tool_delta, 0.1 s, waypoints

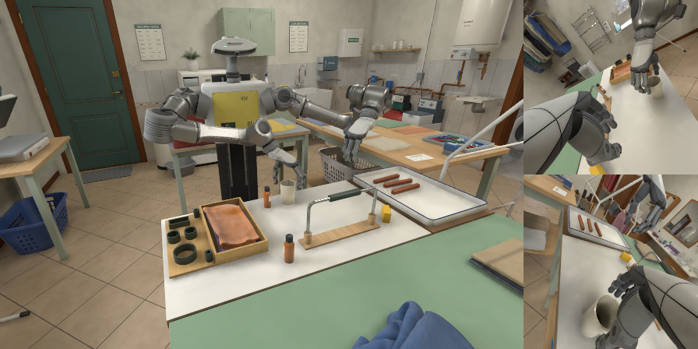R 88 456 944, 0 100 0, 94 0 -33, 78, tips 11 4 134, 25 99 135, 7 99 135, -11 99 131. L 324 351 925, 0 100 0, 70 0 72, 26, tips 15 -30 134, 24 -72 136, 7 -72 135, -11 -73 131. Base. Camera 1344, -1 41 91, 100 3 0

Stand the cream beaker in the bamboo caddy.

R500500517500499499491t501505500i500495500m500495500r500495500 L500500500500500502501t500500500i500500500r500501500 B500500500
